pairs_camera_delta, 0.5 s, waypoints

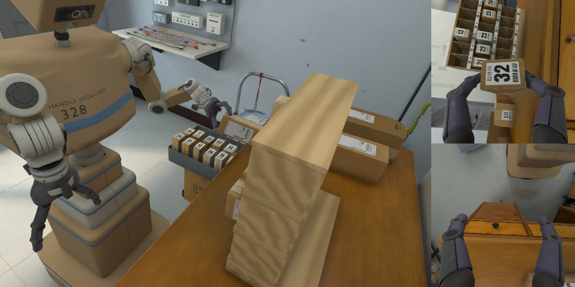R -333 177 582, -9 81 58, 50 -47 73, 126, tips 0 -74 146, 0 74 147. L 39 -78 951, 45 57 -69, -27 82 50, 64, tips 0 41 146, 0 -40 146. Base. Camera 915, 8 -81 -58

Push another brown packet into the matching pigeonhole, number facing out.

R: position x=+0 y=+0 z=+0 rotation rx=+0.1 ry=+0.1 rz=-0.1 thumb thumb_x=+0 thumb_y=+0 thumb_z=+0 index index_x=+0 index_y=+0 index_z=+0 | L: position x=-10 y=+91 z=-110 rotation rx=+2.4 ry=+16.8 rz=-2.5 grip=-15 thumb thumb_x=+0 thumb_y=-34 thumb_z=-10 index index_x=+0 index_y=+48 index_z=-17 | base forward=+0 left=+0 turn_left=+0.0
